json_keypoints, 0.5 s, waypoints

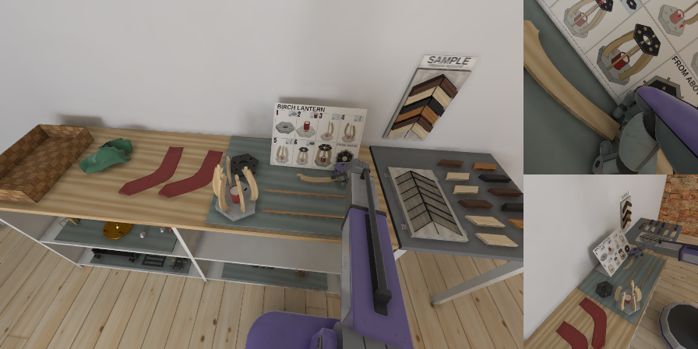R 780 -106 10, 3 -11 -99, 98 19 0, 22, tips 16 20 106, 17 77 105, 6 37 87, -8 31 79, -18 32 70. Base. Head 7 49. Camera 34 180 852, 65 8 -75, 12 -99 0
{"arm": {"points": [776.3, -92.7, 128.7, 759.2, -110.2, 9.4, 799.9, -102.3, 9.6], "thumb": [16.1, 20.1, 105.6], "index": [16.9, 76.6, 104.9], "middle": [6.2, 36.7, 87.0], "ring": [-8.5, 31.1, 78.5], "little": [-18.3, 32.2, 70.2]}, "base": [0.0, 0.0, 0.000], "head": [0.118, 0.850]}

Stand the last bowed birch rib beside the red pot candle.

{"arm": {"points": [776.5, -92.6, 128.0, 763.3, -109.4, 8.8, 796.0, -103.0, 8.9], "thumb": [17.7, 26.2, 103.8], "index": [17.8, 70.0, 105.2], "middle": [6.2, 36.8, 87.1], "ring": [-9.3, 31.4, 78.0], "little": [-17.4, 32.4, 70.6]}}
